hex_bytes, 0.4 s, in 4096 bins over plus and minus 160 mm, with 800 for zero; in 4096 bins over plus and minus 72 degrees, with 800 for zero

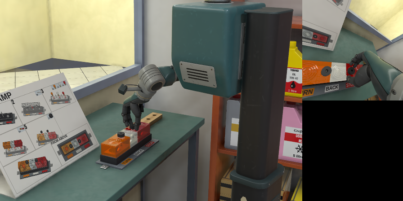R -67 547 1420, 1 100 0, -56 0 83, 34, tips 14 22 124, 24 71 125, 6 71 125, -10 41 60, -22 40 54. Base. Camera 636, 0 30 95, 100 0 0

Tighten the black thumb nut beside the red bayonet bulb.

7D67E98067FE7F3310A1680C80480D8008008008008008008037F28358087FE839800800800
